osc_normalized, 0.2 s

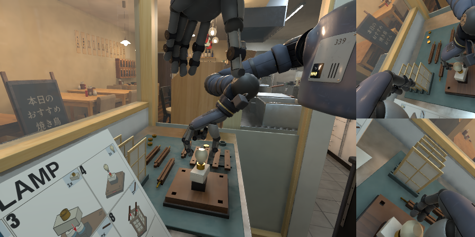R 434 8 150, 0 0 -100, 99 -16 0, 46, tips 15 16 125, 23 77 126, 6 77 125, -10 41 63, -22 40 57. L 451 231 386, 0 0 -100, -50 87 0, 96, tips 15 12 123, 21 -106 124, 4 -106 125, -13 -107 122, -28 -104 102. Base. Camera 482 520 380, 4 -97 -24, -100 -5 2

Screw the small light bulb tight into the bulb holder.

[0.000, 0.000, 0.000, -0.001, -0.002, 0.576, 0.03, 0.000, 0.000, 0.000, 0.000, 0.000, 0.000, 0.000, 0.000, 0.000, 0.000, -0.001, 0.011, -0.001, -0.001, 0.010, 0.000, 0.000, 0.000, 0.000, 0.000, 0.000, -1.00, 0.000, 0.000, 0.000, 0.000, 0.000, 0.000, 0.000, 0.000, 0.000, 0.000, 0.000, 0.000, 0.000, 0.000, 0.000, 0.000, 0.000, 0.000]
